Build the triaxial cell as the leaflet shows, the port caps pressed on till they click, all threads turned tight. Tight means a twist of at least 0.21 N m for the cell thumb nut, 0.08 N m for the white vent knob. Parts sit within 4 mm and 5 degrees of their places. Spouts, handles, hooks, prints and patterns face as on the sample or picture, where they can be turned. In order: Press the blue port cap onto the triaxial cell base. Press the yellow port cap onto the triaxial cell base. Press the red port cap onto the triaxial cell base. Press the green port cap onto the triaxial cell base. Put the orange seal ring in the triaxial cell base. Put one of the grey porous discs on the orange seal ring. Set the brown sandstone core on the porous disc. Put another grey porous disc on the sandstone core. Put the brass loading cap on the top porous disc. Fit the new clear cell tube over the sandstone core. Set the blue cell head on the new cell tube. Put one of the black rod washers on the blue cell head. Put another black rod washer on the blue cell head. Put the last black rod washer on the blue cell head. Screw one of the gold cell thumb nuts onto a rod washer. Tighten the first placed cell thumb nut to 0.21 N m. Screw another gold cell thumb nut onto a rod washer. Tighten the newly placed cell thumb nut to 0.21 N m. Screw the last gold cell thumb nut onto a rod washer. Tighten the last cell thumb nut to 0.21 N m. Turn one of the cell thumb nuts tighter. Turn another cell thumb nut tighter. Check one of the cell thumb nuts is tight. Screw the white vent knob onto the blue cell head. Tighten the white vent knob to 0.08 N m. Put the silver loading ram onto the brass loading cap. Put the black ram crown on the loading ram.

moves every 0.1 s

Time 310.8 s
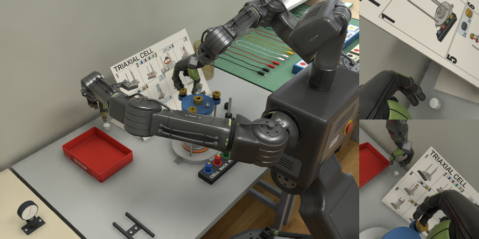C538 R505673511503600500415502552038t515520624i524574626m506573626r490540565l478539559e573625560 L428715534499600500524500403035t515478625i524428625m506429625r490460566l478461560e478654452

R507495482498470500500e506509513 L497524527501491501500
R507495482498470499500e505511512 L500518513501496501500
R506495481498469499500e504513512 L500510503500498501500
R505494482498470500500
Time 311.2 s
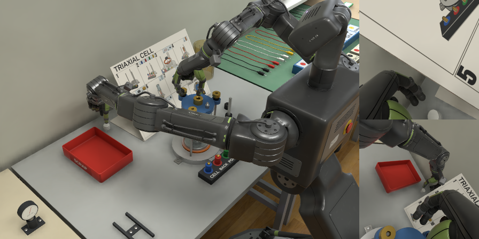C538 R508671503503600499400503509038t515520624i524574626m506573626r490540566l478539559e576629565 L427723541498600500533500405035t515478625i524428625m506429625r490460566l478461560e481661462

R506495484498471500500 L502498500
R506497486499473500500
R504503490499481500500
R503507494499490500500
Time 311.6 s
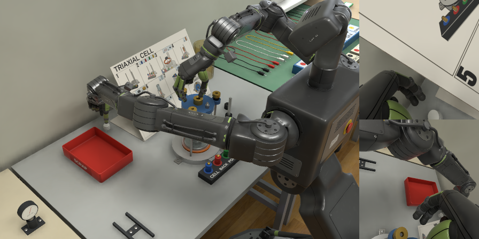C538 R509670497502600499404502471038t515520624i524574626m506573626r490540566l478539559e575635568 L427723541498600500533501406035t515478625i524428625m506429625r490460566l478461560e481660462

R503505497
hold
R502500500
hold
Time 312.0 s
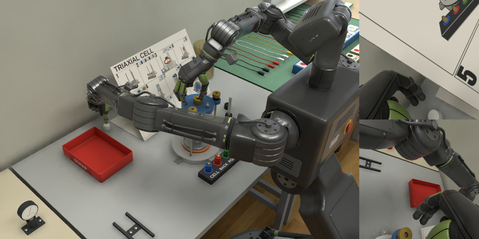C538 R510671497502600498405501468038t515520624i524574626m506573626r490540566l478539559e575637568 L427723541498600500533501406035t515478625i524428625m506429625r490460566l478461560e481660462

hold
hold
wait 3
R502504500500499501500t500503500i500498500m500498499
R502510500t501513498i499493499m500493498r500500498l501501499
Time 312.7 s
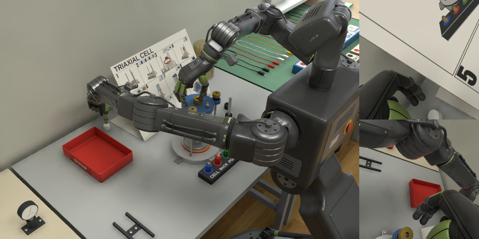C538 R510673497502600498405501468035t515522624i524573625m506572625r490540566l478539559e575637569 L427723541498600500533501406035t515478625i524428625m506429625r490460566l478461560e481660462

R502517501500499502500t500504499i500497499m500497499r500501500l501500500
R501520501499499503500t501514497i499492498m500492498r500500498l500501498
R501517501t499495501i501501500m500502501r500500501l500500501
R502511500i501502501
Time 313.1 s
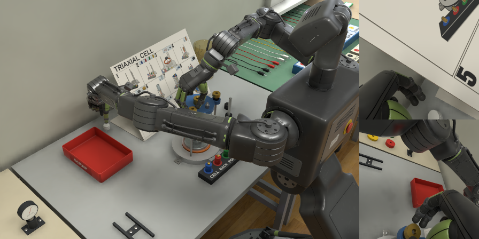C538 R510680497499600498406498467024t515528623i523567624m506567624r490540565l479539559e575642571 L427723541498600500533501406035t515478625i524428625m506429625r490460566l478461560e481660462

R502508500t499492502
R500503499
Rt500499500
hold
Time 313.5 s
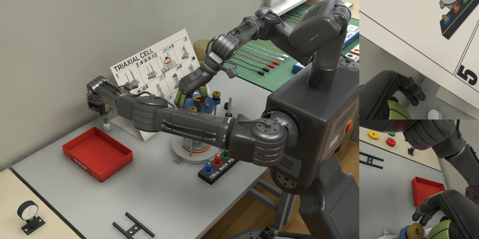C538 R509682497499600498406498467032t514523624i524570625m506570625r490540566l479539560e575643571 L427723541498600500533501406035t515478625i524428625m506429625r490460566l478461560e481660462

L503498499
hold
R502498501
hold
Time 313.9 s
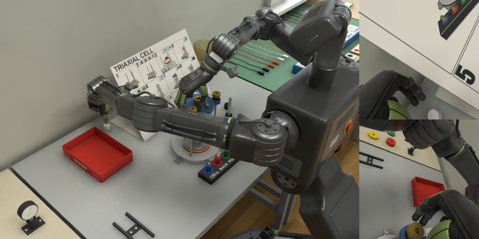C538 R509682497499600498406498467032t514523624i524570625m506570625r490540566l479539560e575643571 L427723541498600500533501406035t515478625i524428625m506429625r490460566l478461560e481660461

hold
hold
R502499499500502500500t501504500i500495500m500495500 L502498500
R501499499500503500500
R501499499501506501500t500504500i500495500m500495500
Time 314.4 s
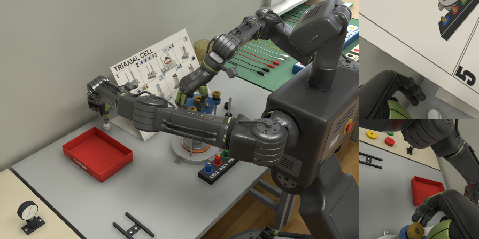C538 R510682497499600498405498469026t515526624i524566625m506567625r490540566l479539560e575643571 L427723541498600500533501406035t515478625i524428625m506429625r490460566l478461560e481660462

R501499500501509501500t500503500i500495500m500495500e499491496
R502499500500511500500t500498500i500495500m500495500
R502499500500513500500t500498500i499500500m500495500
R502499500501514501500t501513497i498494498m500495497r500500499l500500499
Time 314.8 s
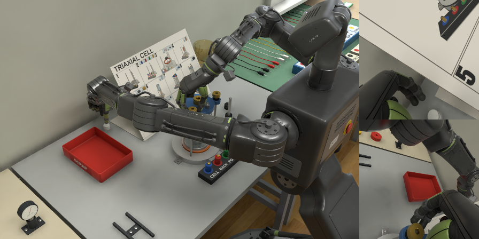C538 R509682496499600498401498485024t515525624i524564626m506563626r490540566l479539560e574639568 L427723541498600500533501406035t515478625i524428625m506429625r490460566l478461560e481660462

R503499500501514501500t503527492i498487495m499489494r500500497l500500497
R503499501500514500500t504536486i497482493m499483491
R502499501500514500500t504527491i498486495m499486494r500500497l501500497
R501498500501514501500t504522493i498487496m500488495r500500497l501501498
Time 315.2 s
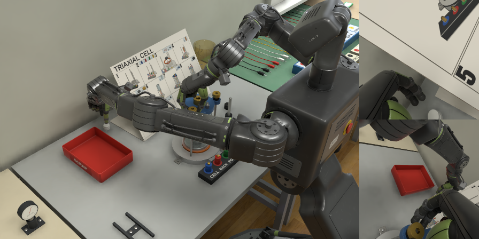C538 R510682496499600499400499506019t514529624i524563625m505563625r490540563l479539557e572636565 L427723541498600500533501406035t515478625i524428625m506429625r490460566l478461560e481660462

R501498500501514501500t504522492l501501498
R502499500500514500500t504523492r500500497l500500498
R502499500500514500500l500500498
R502499500500513500500i497487495r500501497l500500498e495491489
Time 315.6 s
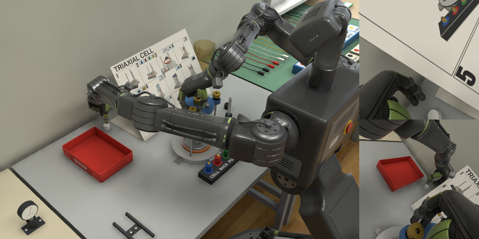C538 R510682496499600499404499527019t514529624i525563625m506563625r490540560l479540554e569634560 L427723541498600500533501406035t515478625i524428625m506429625r490460566l478461560e481660462

R502499500501513501500t505526490i496485494m500487494l500501498e497485487
R502498500501514501500t505530488i496484493m500485493r500501498l500501498e498482485
R502498500500514500500t506533486i496482493m499484492
R502498501500510500500r499501499l500501499
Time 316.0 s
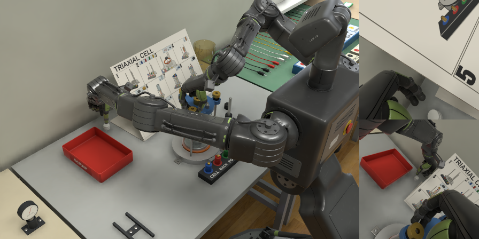C538 R510683496499600499411499546019t513529624i524563625m506563625r490541557l478541552e568628555 L427723541498600500533501406035t515478625i524428625m506429625r490460566l478461560e481660462

R502498501500506501500t508532486
R502498501501505501500r499501499
R502498501501505500500
R501498501500505500500
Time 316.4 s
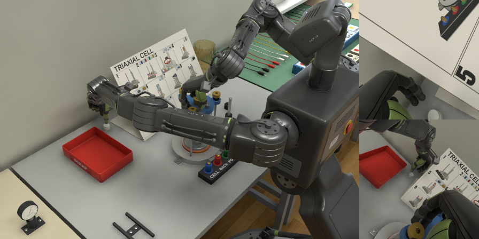C538 R510683496498600500415499553018t513529624i524563625m505563625r490542556l478542551e567627552 L427723541498600500533501406035t515478625i524428625m506429625r490460566l478461560e481660462

R501498501500505500500
R502498501500505500500e499496495
R502498501500505500500
R502499500500499500500
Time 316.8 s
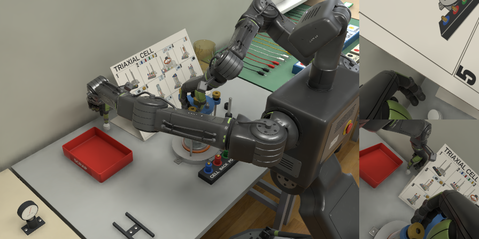C538 R510683496499600500419499559018t512529623i524563625m505563625r490542556l478542551e566626551 L427723541498600500533501406035t515478625i524428625m506429625r490460566l478461560e481660462

hold
hold
R502499500500501500500
hold
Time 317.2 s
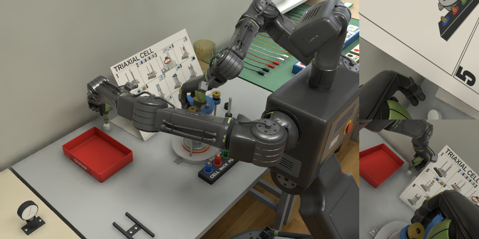C538 R510683496499600500417499556018t512529623i524563625m505563625r490542556l478542551e566626551 L427723541498600500533501406035t515478625i524428625m506429625r490460566l478461560e481660462

Rt510532486i497481492m501484493r500501499
R502499500500504500500
R502499500500508501500
R501499500500509501500
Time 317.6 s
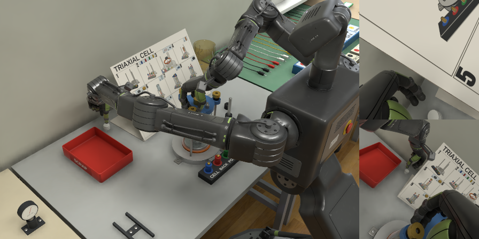C538 R510683496498600500421499561018t512529623i524562625m507563625r490543556l478542551e566626550 L427723541498600500533501406035t515478625i524428625m506429625r490460566l478461560e481660462

R501499500500509500500
R502499500500508500500
R502499500500505501500t513533486
R502499500500498500500
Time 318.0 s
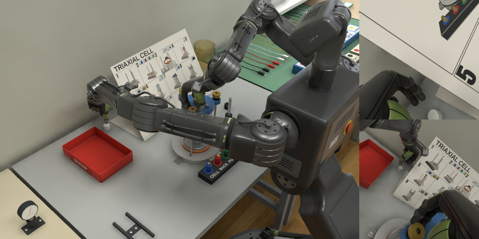C538 R510683496498600500427499568018t510529623i525562625m507564625r490543556l478542551e565626548 L427723541498600500533501406035t515478625i524428625m506429625r490460566l478461560e481660462

hold
hold
Rt514533486m498482492
hold
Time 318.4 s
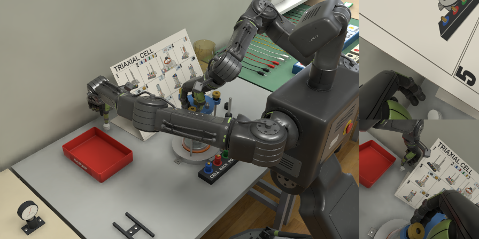C538 R510683496498600500425499566018t511529623i525562625m506564625r490543556l478542551e565626548 L427723541498600500533501406035t515478625i524428625m506429625r490460566l478461560e481660462

Rt510521493i497489496m500489495
R502498501t501504499i500498499m501498499
R502498501t496498500i500502500m501502500
R502497501t496497500i500504500m501504500
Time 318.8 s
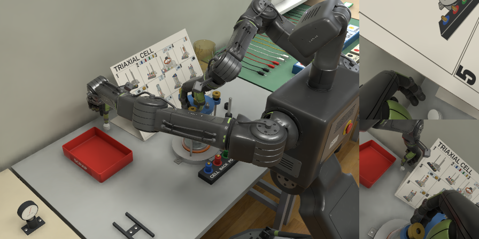C538 R510683496499600500425499566021t513528624i525563625m506565625r490543556l478542551e565626548 L427723541498600500533501406035t515478625i524428625m506429625r490460566l478461560e481660462

Rt498493500i500508500m501507500r500499501l500499501
R501497500t501491500i500510500m501509500r500499502l500500503
R501494500t503494500i499507500m500506500r500498506l500499504
R501487501500498500500t503498500i499503500m500502500r500499504l501497504e507486499
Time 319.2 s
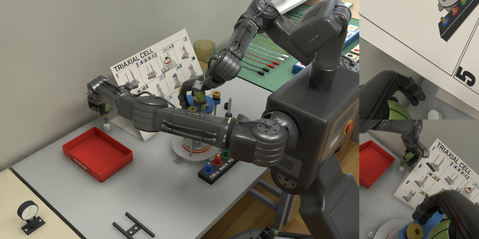C538 R510682496498600500425499566039t512520624i525573625m507574625r490541558l478541554e565625548 L427723541498600500533501406035t515478625i524428625m506429625r490460566l478461560e481660462

R500482507500493500500l501498505e514482506
R497482518499482499500r500498503e520493524
R495486527499472498500t501501501r500498503
R493489531499468499500r500499503l501500502
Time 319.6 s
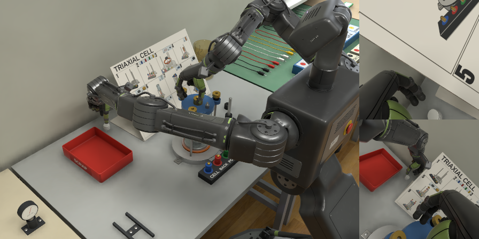C538 R508674503499600499411500545038t514520624i524574625m507574625r490539563l478539558e573622558 L427723541498600500533501406035t515478625i524428625m506429625r490460566l478461560e481660462

R493492531499467499500
R493492530499467499500r500501501
R493492529499467499500r500501501
R493492529499468499500r500501501
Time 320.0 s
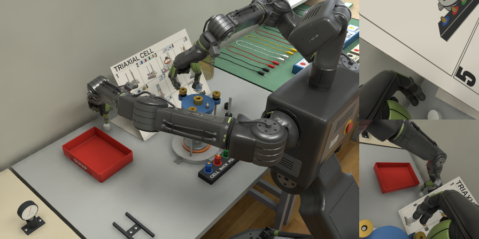C538 R504670516500600498400500498038t515521625i524574625m507574625r490540565l479539560e583632573 L427723541498600500533501406035t515478625i524428625m506429625r490460566l478461560e481660462

R495495526499472499500
R497503517499482500500r500500501
R499507508500491501500
R501504502500496500500
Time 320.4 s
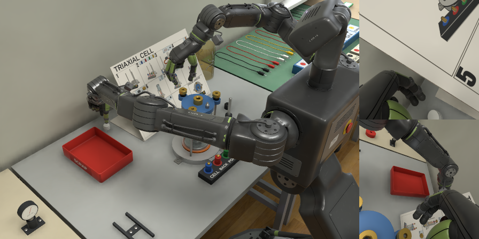C538 R501671525500600498405500470038t515521625i524574625m507574625r490540566l479539560e585640578 L427723541498600500533501406035t515478625i524428625m506429625r490460566l478461560e481660461

hold
hold
hold
R502505500500500501500t500503499m500499499
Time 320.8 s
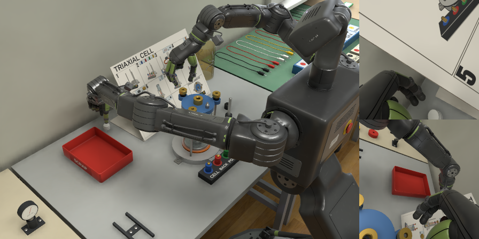C538 R501672525500600498405500469038t515521625i524574625m507573625r490540566l479539560e585641578 L427723541498600500533501406035t515478625i524428625m506429625r490460566l478461560e481660461

R502511500501500502500t501509498i499497500m499496499r500500499l500500499
R502517501501499502500t500502500i500497500m500497500r500501500l500501500
R502520500500499502500t501507499i500497500m500497500r500500499l500500499
R502517500t500497501m500500501r500500501l500500501
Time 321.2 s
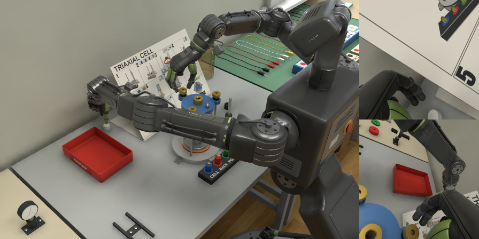C538 R501680525498600498405497468028t515527624i524571625m507570625r490540565l479539559e586645580 L427723541498600500533501406035t515478625i524428625m506429625r490460566l478461560e481660461

R502512500
R501505500
hold
Rl500500499
R502499500
Rt500505500i500496501m500494500
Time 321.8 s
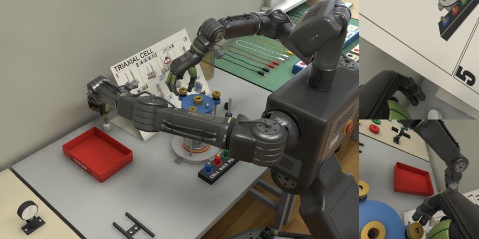C538 R501682525498600498405497468032t515524625i524570625m506571626r490540566l478539560e586647580 L427723541498600500533501406035t515478625i524428625m506429625r490460566l478461560e481660461

R502499499500501500500
R502499499500503500500t500505500i500495500m500494500
R502499499501506501500t500501500i500493500m500494500
R501499499501509501500i500493500m500499500
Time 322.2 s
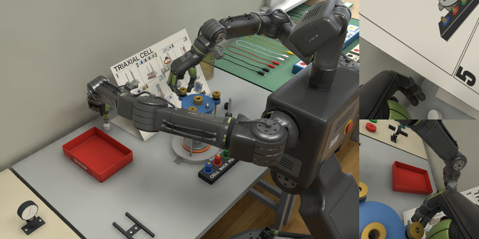C538 R501682525497600498404497473023t515527625i524566626m506565626r490540566l478539559e586646580 L427723541498600500533501406035t515478625i524428625m506429625r490460566l478461560e481660461

R501499500500512500500t501514496i499493498m500493497r500500499
R502499500500513500500t503528490i498489495m499488494r500500497l501500497
R502499500501514500500t504530489i498488495m499487494
R502498500501514501500t505526491i498489496m499488495r500500497
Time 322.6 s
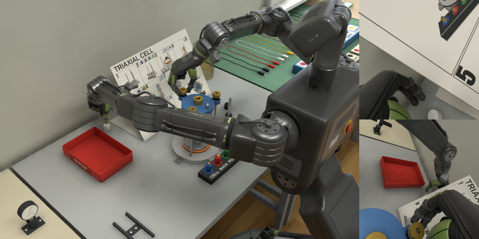C538 R501682525498600499400498491019t512529624i524563625m506563625r490540564l479539557e585643579 L427723541498600500533501406035t515478625i524428625m506429625r490460566l478461560e481660461

R501498500500514501500t507530489i497486495m500486494r500500497l501501498
R501498501500513500500t509532487i496484495m500484493r500500497l501501498
R501498501500510500500t511536484i496483493m500482491r500500497l500500498
R502498501501507500500t512536484r500500497l500500498
